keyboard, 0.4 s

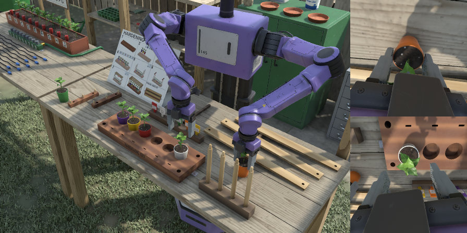R 18 838 1081, 0 100 0, -85 0 53, 78. L 258 942 1012, 0 100 0, -68 0 74, 56. Base. Camera 1008, 0 58 81, 100 1 0

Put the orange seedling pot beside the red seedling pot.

R> a25 r19 w19 L> a6 r30 w6 e2 x2
